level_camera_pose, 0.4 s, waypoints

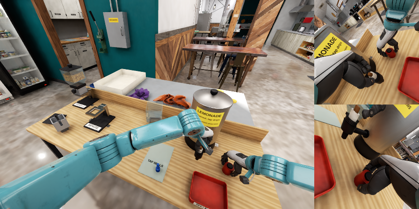R 342 581 294, -1 100 0, -13 0 99, 38, tips 15 19 124, 25 72 126, 6 72 125. L 196 464 330, 0 100 0, -79 0 -61, 27, tips 15 -26 124, 24 -68 125, 6 -68 125. Base. Camera 1411, 0 58 82, 100 0 0
R586645324499600500487500599038t500500500i500500500m500500500 L549616332500600500421500439027t500500500i500500500m500500500 B500500500

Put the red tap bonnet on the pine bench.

R586646324499600500486500599045t500497500i500504500m500504500 L549620332500600500421500439016t500496500i500507500m500507500
